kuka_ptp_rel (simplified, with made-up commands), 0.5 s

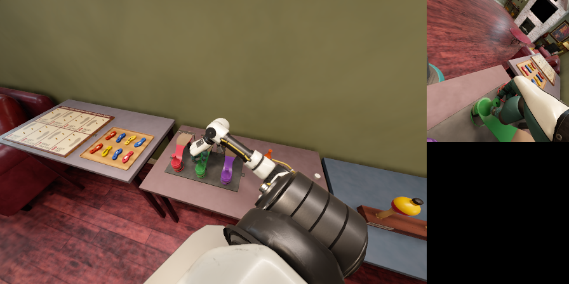R joints 5 41 108 69 -82 -45, 415 -316 150, 0 0 -100, 51 86 0, 4, tips 16 34 124, 15 61 126, 7 44 65, -10 41 58, -22 41 53. Torso joints 434. Base. Head -44 46. Camera 50 -62 758, 50 -48 -73, -69 -72 0

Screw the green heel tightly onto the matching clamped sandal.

PTP_REL {A1 -7.13, A2 -0.09, A3 7.47, A4 -13.46, A5 9.89, A6 23.09}
GRIP(0.0)
SET_middle({middle_x 0.1, middle_y 1.1, middle_z -2.0})
SET_ring({ring_x 0.1, ring_y 1.0, ring_z -1.2})
SET_little({little_x -0.5, little_y 1.2, little_z -1.7})
